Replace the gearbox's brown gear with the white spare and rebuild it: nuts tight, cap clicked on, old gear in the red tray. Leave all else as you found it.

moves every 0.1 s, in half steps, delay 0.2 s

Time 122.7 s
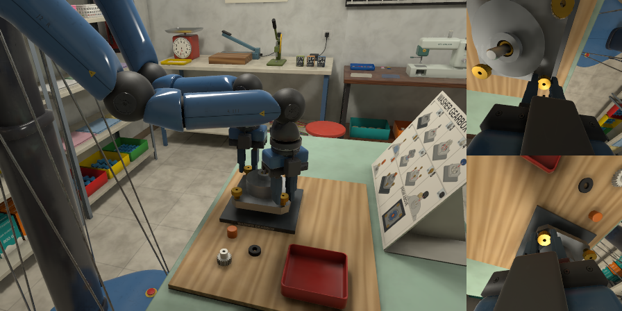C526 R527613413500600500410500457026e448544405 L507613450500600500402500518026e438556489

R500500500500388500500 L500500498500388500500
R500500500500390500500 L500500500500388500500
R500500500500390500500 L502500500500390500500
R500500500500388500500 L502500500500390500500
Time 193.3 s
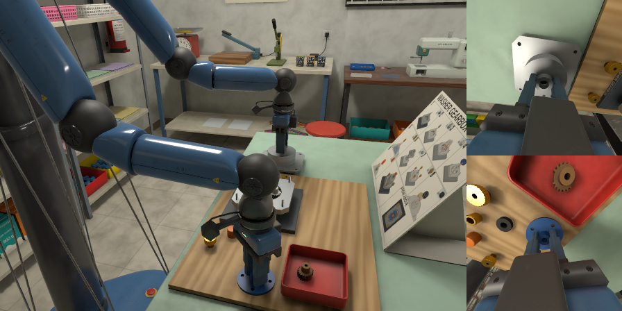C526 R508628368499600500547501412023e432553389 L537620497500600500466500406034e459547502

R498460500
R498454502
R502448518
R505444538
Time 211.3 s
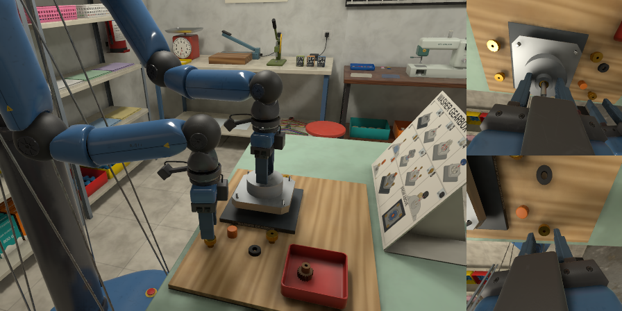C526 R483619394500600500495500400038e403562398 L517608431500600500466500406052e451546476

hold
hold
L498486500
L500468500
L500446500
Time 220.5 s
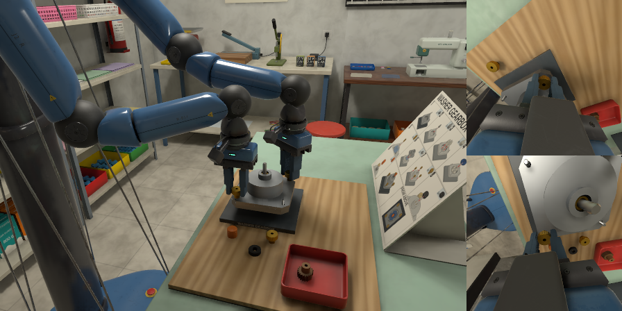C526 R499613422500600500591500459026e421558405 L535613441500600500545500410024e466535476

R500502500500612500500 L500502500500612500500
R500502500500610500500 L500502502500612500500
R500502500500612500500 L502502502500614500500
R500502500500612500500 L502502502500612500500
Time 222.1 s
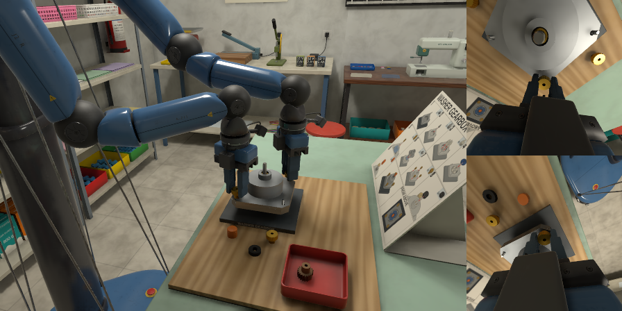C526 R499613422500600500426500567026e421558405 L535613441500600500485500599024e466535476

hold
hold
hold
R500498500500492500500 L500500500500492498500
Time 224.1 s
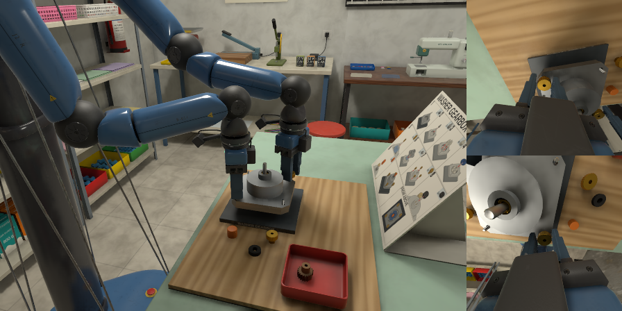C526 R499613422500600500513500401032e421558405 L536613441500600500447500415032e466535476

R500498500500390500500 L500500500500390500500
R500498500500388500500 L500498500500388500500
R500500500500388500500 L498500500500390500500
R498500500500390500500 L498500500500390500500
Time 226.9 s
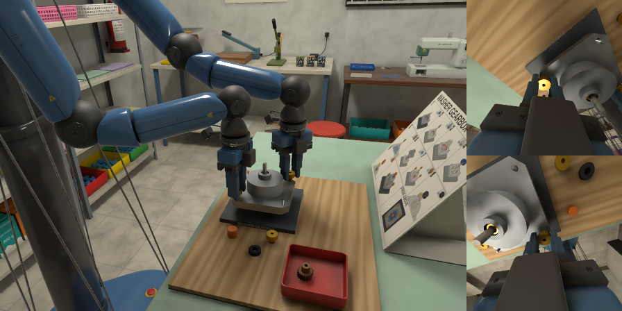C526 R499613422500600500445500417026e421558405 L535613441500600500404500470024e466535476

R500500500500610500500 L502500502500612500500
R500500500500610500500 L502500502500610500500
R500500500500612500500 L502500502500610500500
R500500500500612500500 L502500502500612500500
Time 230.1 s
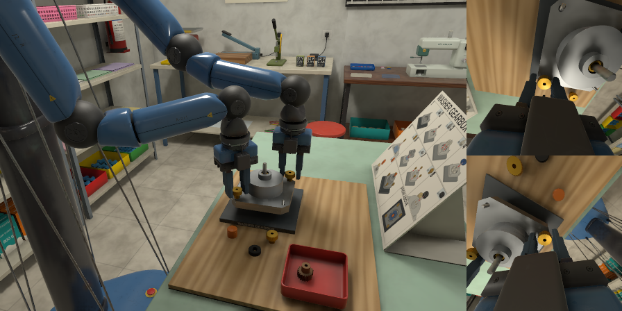C526 R499613422500600500413500450032e421558405 L535613441500600500401500516032e466535476

R500500500500390500500 L500500500500388500500
R500498500500388500500 L500498500500390500500
R500498500500388500500 L500498500500390500500
R500500500500390500500 L500500500498388500500
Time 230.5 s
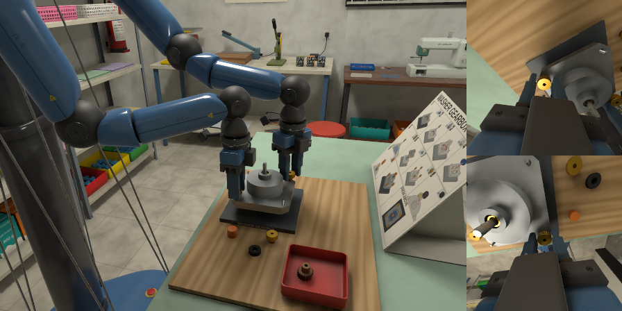C526 R499613422500600500481500402032e421558405 L535613441500600500423500436032e466535476

R500500500500390500500 L500500500498388500500
R500500500500388500500 L500500500500390500500
R500498500500388500500 L500498500500390500500
R498498500500390500500 L498498500500390500500
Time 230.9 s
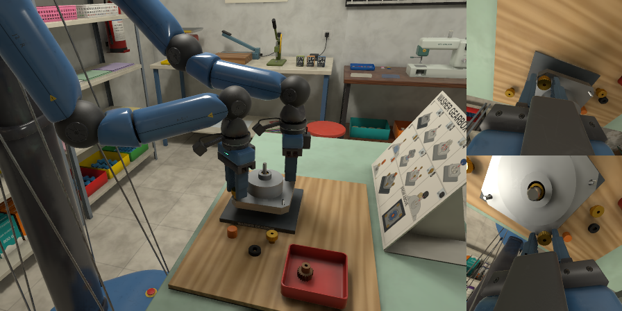C526 R499613422500600500562500421032e421558405 L535613441500600500498500400032e466535477

R498500500500388500500 L498500500500388500500
R500500500500388500500 L500500500500388500500
R500500500500390500500 L500500500500390500500
R500500500500398500468 L500500500500398500468
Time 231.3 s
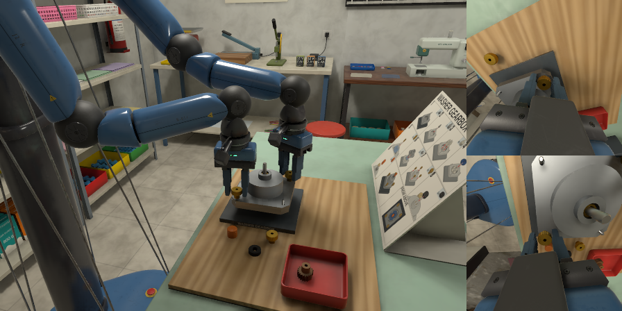C526 R499613422500600500600500495032e421558405 L535613441500600500574500433032e466535476

R500500500500438500500 L500500500500436500500
R500498500500478500500
hold
hold
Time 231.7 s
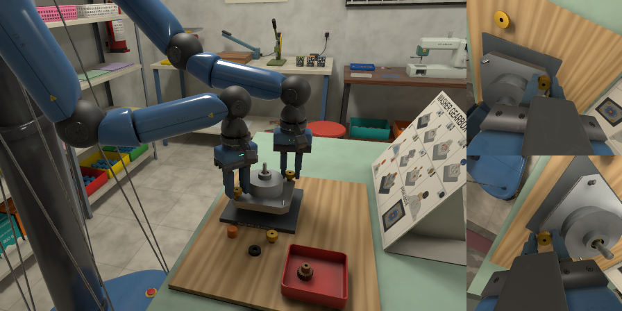C526 R499613422500600500585500552032e421558405 L535613441500600501599501487025e466535476

hold
R500500500500508500500 L500498500498508498500
R500500500500548500500 L500498500498546498500
R500500500500590500500 L500498500500590500500
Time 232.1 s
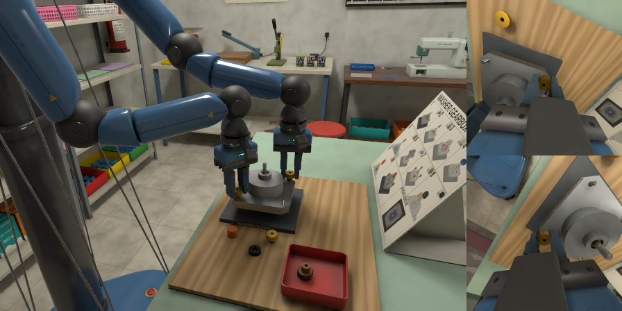C526 R499613422500600500585500552026e421558405 L535613441500600500599500486024e467535476

R500500500500608500500 L500498500500608500500
R500500500500610500500 L500498500500610500500
R500500500500612500500 L500498500500612500500
R498500500500612500500 L500498500500612500500
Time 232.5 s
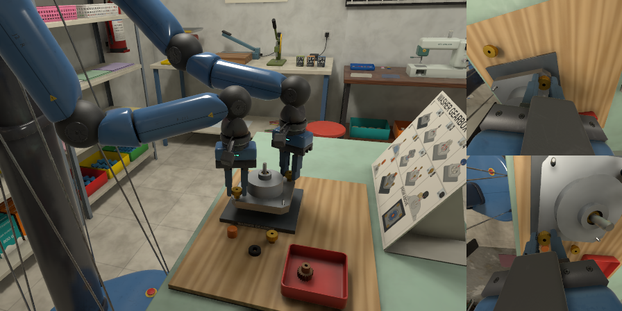C526 R499613422500600500599500488026e421558405 L535613441500600500569500428024e466535476

R498500500500610500500 L500498500500610500500
R498500500500612500500 L500498500500612500500
R498500500500612500500 L500498500500612500500
R498500500500610500500 L500498500500610500500
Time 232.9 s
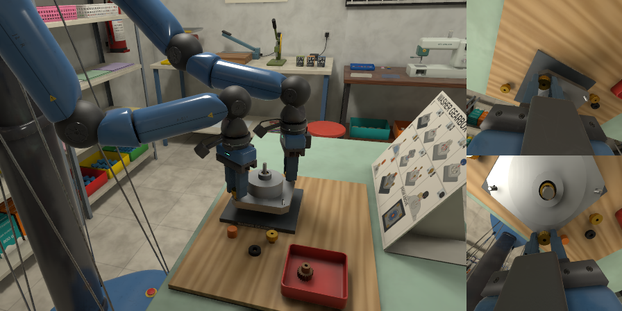C526 R499613422500600500556500417026e421558405 L535613441500600500490500400024e466535476

R498500500500610500500 L500498502500610500500
R498500500500610500500 L500498502500612500500
R498500500500612500500 L500498502500612500500
R498500500500612500500 L500498502500610500500
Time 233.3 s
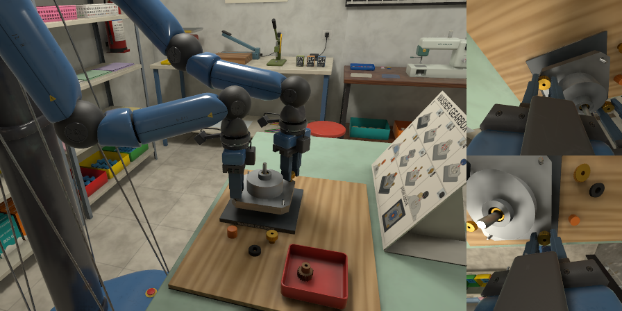C526 R499613422500600500474500403026e421558405 L535613441500600500419500442024e466535476

R498500500500612500500 L500498502500610500500
R498500500500612500500 L500498502500612500500
R498500500500610500500 L500498502500612500500
R498500500500610500500 L500498502500610500500
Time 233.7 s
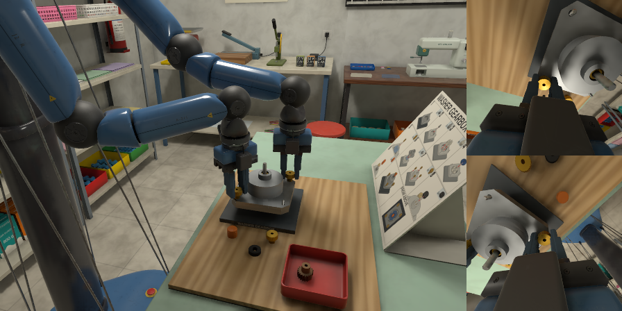C526 R499613422500600500410500457026e421558405 L535613441500600500403500524024e466535476

R498500500500612500500 L502498502500610500500
R500500500500612500500 L502498502500612500500
R500500502500610500500 L502498502500612500500
R500500500500602500510 L502498502500602500510
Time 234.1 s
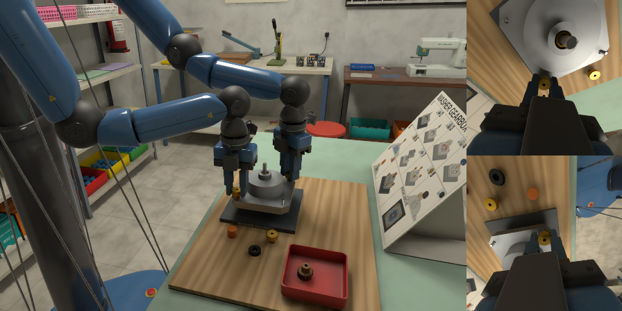C526 R499613422500600500408500540026e421558405 L535613441500600500454500589024e466535476

R500500500500564500506 L502498500500562500508
L502498500500522500500
hold
R500500500500500500500
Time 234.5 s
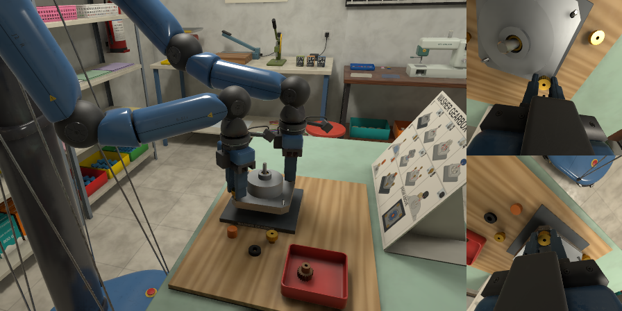C526 R499613422500600500447500585027e421558405 L535613441500600500513500599025e466535476

hold
R498500500500492500500 L498500500500492500500
R498498502500452500500 L498500500500452500500
R500498502500410500500 L498500500500410500500
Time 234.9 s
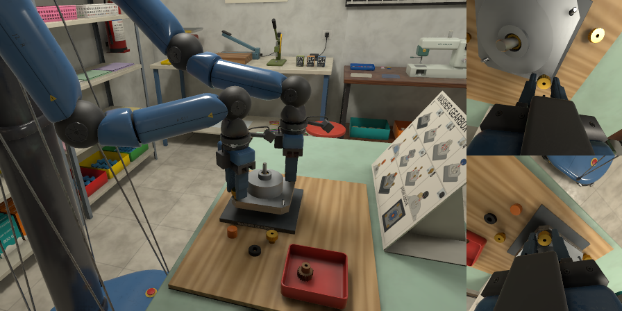C526 R499613422500600500447500585032e421558405 L535613441500600500512500599032e466535476

R500498500500392500500 L500500500500392500500
R500500500500390500500 L500500500500390500500
R500500500500390500500 L500500500500390500500
R500500500500388500500 L498500500500388500500
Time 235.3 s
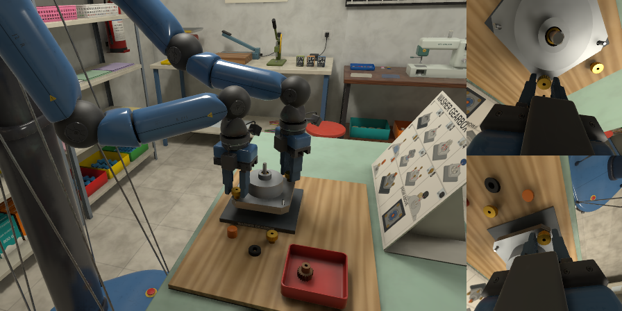C526 R499613422500600500406500533032e421558405 L535613441500600500448500585032e466535476

R500500500500388500500 L498498500500390500500
R500500500500388500500 L500498500500390500500
R500498500500390502500 L500500500500388500500
R498498500500390502500 L500500500500388500500
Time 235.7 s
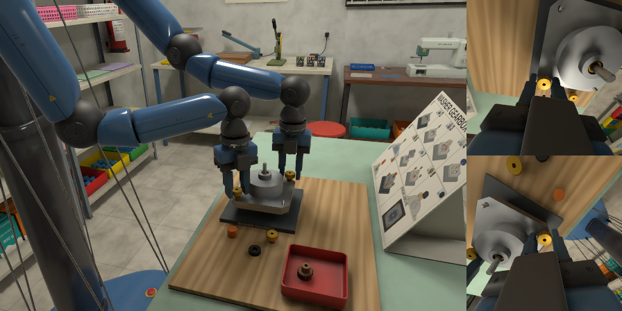C526 R499613422500600500414500450032e421558405 L535613441500600500401500517032e466535476

R500500500500390500500 L500500500500390500500
R500500500500388500500 L500498500500390500500
R500498500500388500500 L498498500498388500500
R500498500500390500500 L498500500498388500500
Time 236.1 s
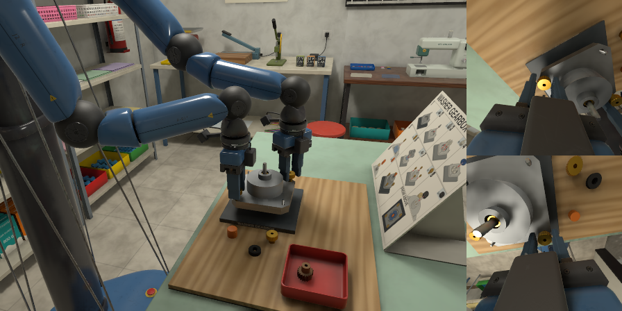C526 R499613422500600500481500402032e421558405 L535613441500600500423500436032e466535476

R498500500500390500500 L500500502500388500500
R498500500500390500500 L502498500500390500500
R500500500500390500500 L500498500500390500500
R500500500500388500500 L498500500500388500500
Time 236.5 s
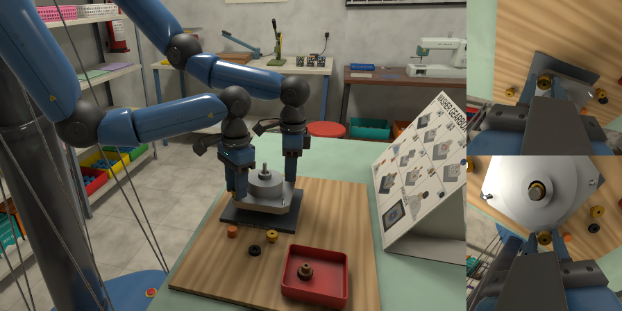C526 R499613422500600500561500421032e421558405 L535613441500600500498500400032e466535476

R500500500500388500500 L498500500500390500500
R500498500500388500500 L500500500500390500500
R500498500500390500500 L500498500500388500500
R500500500500398500468 L500500500498396500468
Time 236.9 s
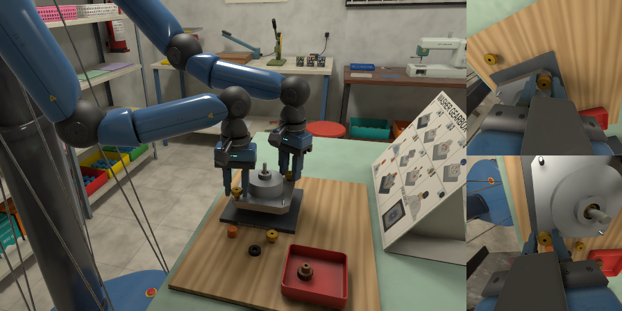C526 R499613422500600500600500495032e421558405 L535613441500600501574500432032e466535476

R500500500500436500500 L500500500498436500500
R500498500500478500500 L500500500500480500500
hold
hold
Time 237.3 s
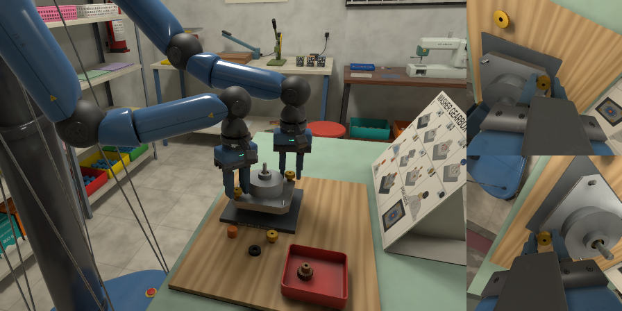C526 R499613422500600500585500553032e421558405 L535613441500600500599500487032e466535476

hold
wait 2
R500500500500548498500 L500498500500548498500
R500500500500594498500 L500498500500596498500
R500500500500608500500 L500498500500610500500
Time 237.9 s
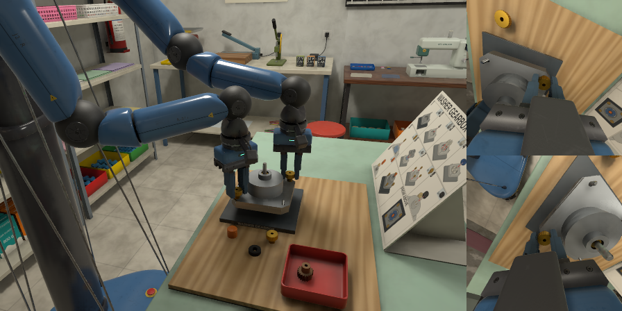C526 R499613422500600500585501553026e421558405 L535614441499600500599501487024e467535476

R500500500500610500500 L500498500500612500500
R500500500500610500500 L500498500500614498500
R498500500500610500500 L500498500500612500500
R498500500500610500500 L500498500500612500500
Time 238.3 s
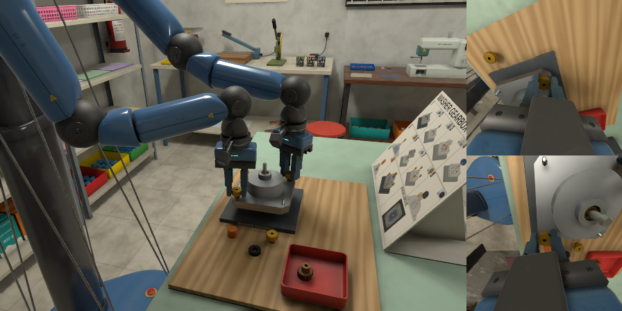C526 R499613422500600500597500478026e421558405 L535614441500600500560500420024e467535476

R498500500500610500500 L500498500500612500500
R498500500500610500500 L500498500500612500500
R498500500500610500500 L500498500500614500500
R498500500500610500500 L500498502500612500500
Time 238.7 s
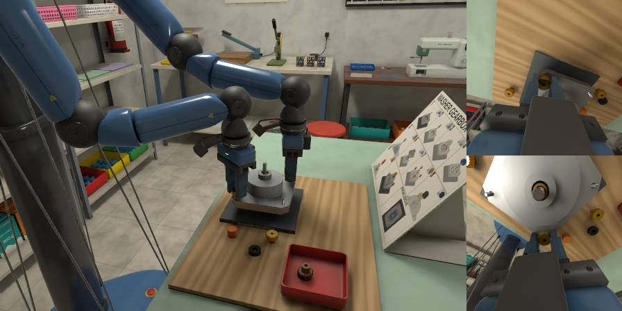C526 R499613422500600500548500412026e421558405 L535614441500600500478500402024e466535476

R498500500500610500500 L500498502500612500500
R498500500500610500500 L500498502500612500500
R498500500500610500500 L500498502500612500500
R498500500500610500500 L500498502500614500500
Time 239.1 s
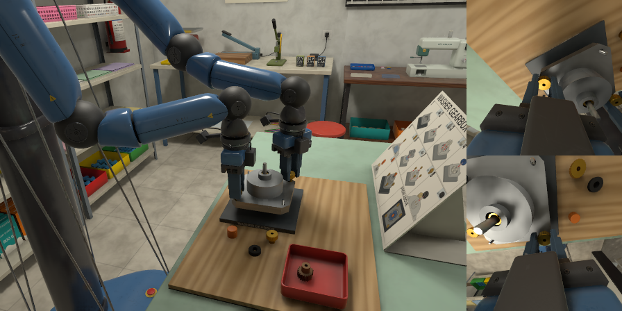C526 R499613422500600500466500406026e421558405 L535614441500600500411500454024e466535476

R498500500500610500500 L500498502500614500500
R498500500500610500500 L500498502500612500500
R498500500500610500500 L500498502500610500500
R498500500500610500500 L502498502500598500500
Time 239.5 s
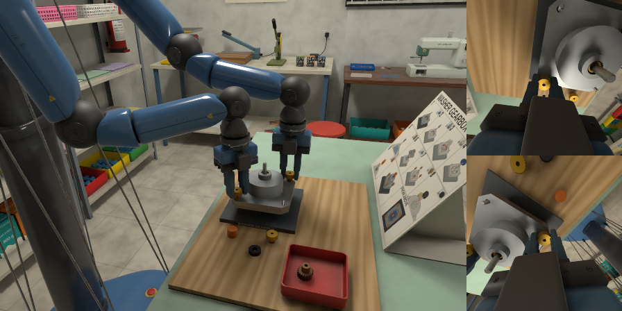C526 R499613422500600500407500464026e421558405 L535614441500600500408500538024e466535476

R500500502500608500500 L502498502500582500500
R500500502500598500500 L502498502500568500500
R500500500500584500500 L502498502500556500500
R498500500500570500500 L502498502500542500500
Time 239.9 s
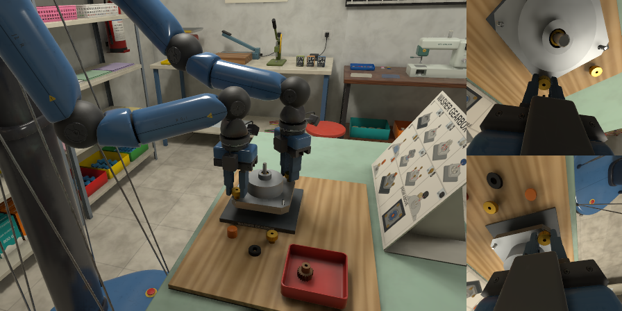C526 R499613422500600500411500545026e421558405 L535614441500600500458500591024e466535476

R500500502500556500500 L502498500500532500500
R500500502500542500500 L502498500500520498500
R500500500500528500500
R500500500500518500500
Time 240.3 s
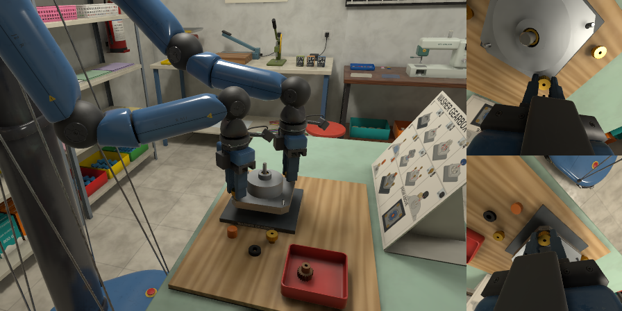C526 R499613422500600500447500585025e421558405 L535614441499600500489500599024e467535476

hold
hold
R500500500500502500510 L500498500500504500510
hold
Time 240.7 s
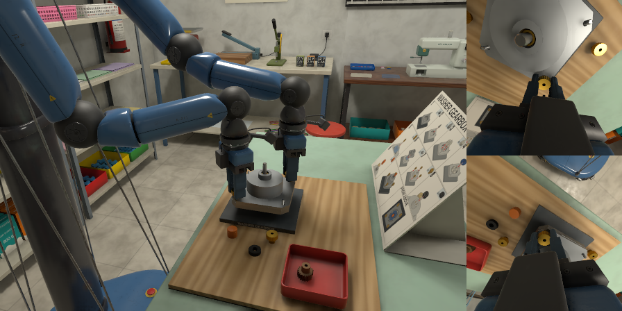C526 R499614422500600500458500591024e421558405 L535614441500600500491500600024e466535476

hold
hold
L500498500500502500500
hold
hold
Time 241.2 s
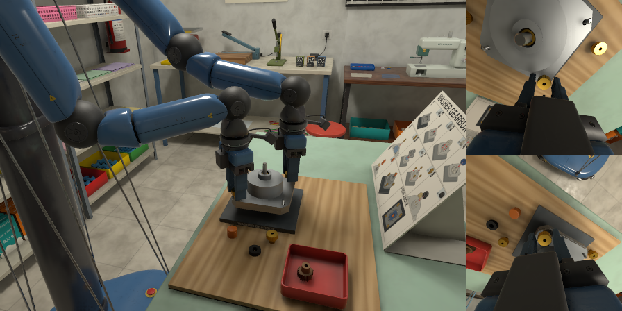C526 R499614422500600500458500591034e421558405 L535613441500600500492500600034e466535476

hold
R498490502 L500492502
R498482502500498500500 L500484502500496500500
R500476500500480500500 L500476500500478500500
R500474500500456500500 L498474500500456500500
R500474500500430500500 L500474498500432500500
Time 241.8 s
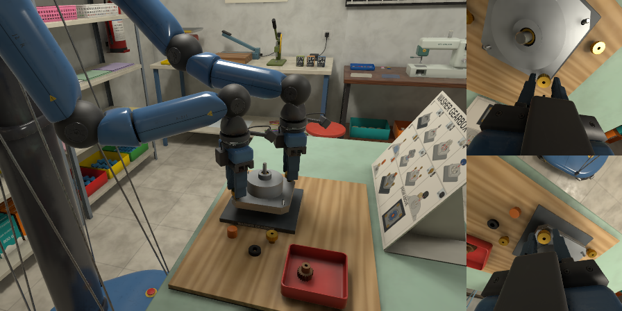C526 R499612422500600500458500591034e421558405 L535612441500600500491500600034e466535477

R500476498500410500504 L498476500500410500504
R505482493500402500500 L495482507500402500500
R511488485500400502500 L487490515500400500500
R518496474500400502500 L480496526500400500500
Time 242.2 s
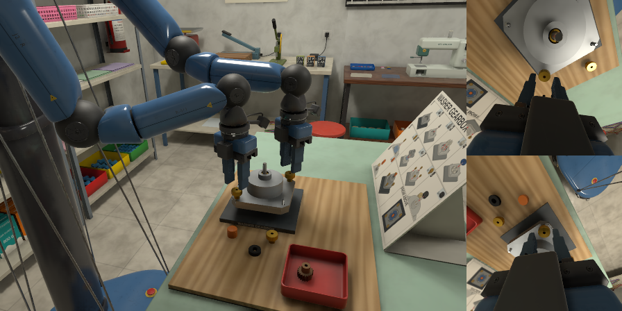C526 R499606422501600500419501559034e421558405 L535606441500600500444500583034e465537477

R525502468500402500500 L471502535500400502500
R531506461500402500500 L468508541500400502500
R534510457500400500500 L464512543500400500500
R534518455500400500500 L462518544500400500500
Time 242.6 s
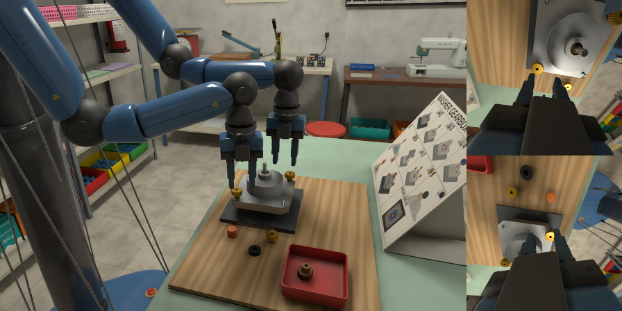C526 R503605417500600500401500486038e425557404 L531605446500600500402500520038e459543481

R534520455500400498500 L464522545500400500500
R534522455500400498500 L464524545500400500500
R532526457500404500500 L464526543500404502500
R529526461500422500500 L467528539500422502500
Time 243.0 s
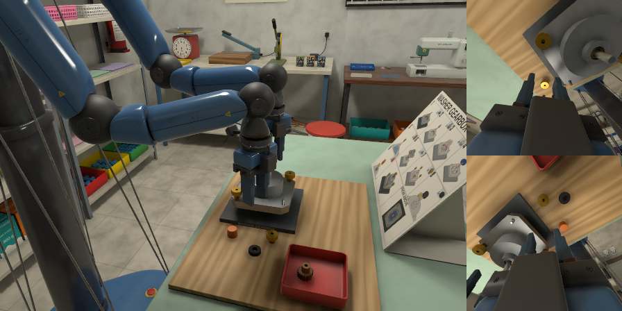C526 R511609407500600500439500421038e431554401 L523609456500600500416500446038e449551488

R523526468498444498500 L475528532500444500500
R516524478498470498500 L482526520500470500500
R509520489500490500500 L489522511
R503518494 L495518507
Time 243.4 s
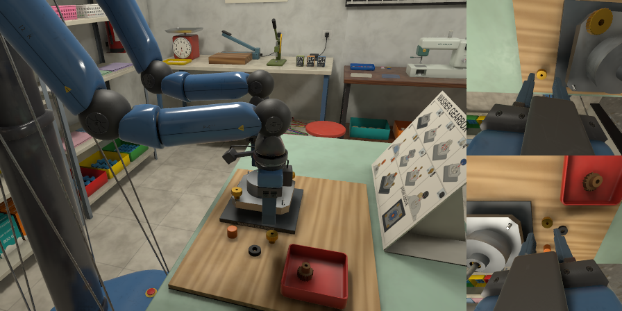C526 R517615398500600500493500400038e438551399 L516615465500600500461500408038e441555493

R500516498 L498514502
L500508500
hold
hold
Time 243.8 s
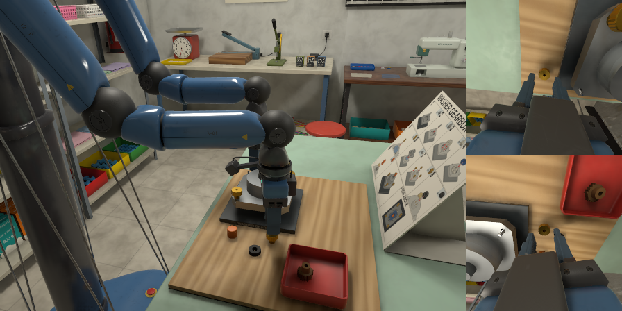C526 R519619396499600500498500400038e440550398 L514619467500600500465500406038e440556494

hold
hold
R500508500 L500508500
R500518500 L500518500
R500530500 L500530500
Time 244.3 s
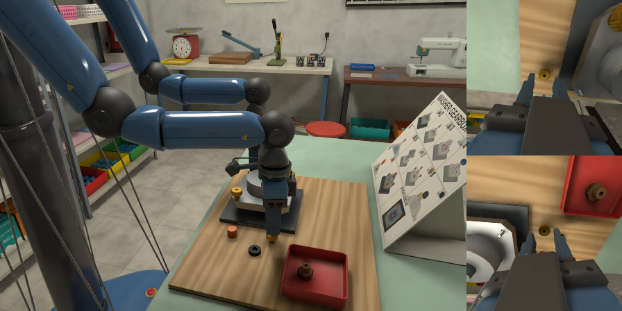C526 R519619396500600500498500400038e439550398 L514620467500600500465500406038e440556494

R500538500500500500462 L500536500500500500462
R500528500 L500528500
R500512500 L500514500
hold
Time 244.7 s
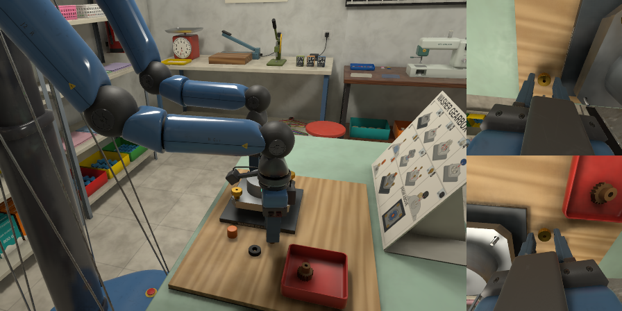C526 R519626396499600500498500400038e441549398 L514626467500600500465500406038e440555494

hold
hold
R500500500
R500500500
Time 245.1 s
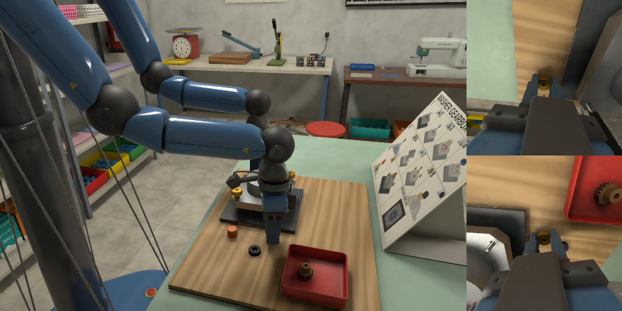C526 R519627396500600500498500400026e441549398 L515628467500600500465500406025e441555494

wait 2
R500492500 L498492500
R500482500500496498500 L498482500500496500500
R500474500500478500500 L500474500500478500500
R498470502500452500500 L500468500500458500500
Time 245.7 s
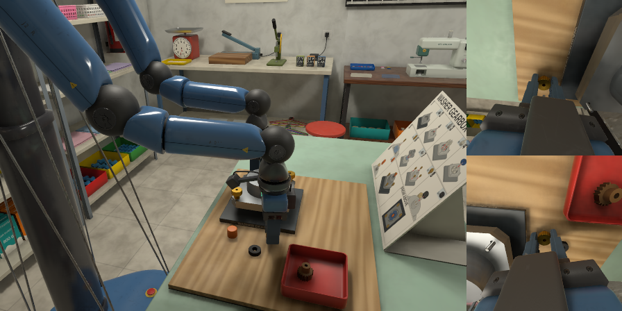C526 R519627396499600500498500400026e441549398 L514627467500600500465500406025e440555494

R503464506500424500500 L498466496500432500500
R505464510500402500500 L495464490500412500500
R507462515500394500500 L492462483500404500500
R510462523500392500500 L490462477500404500500
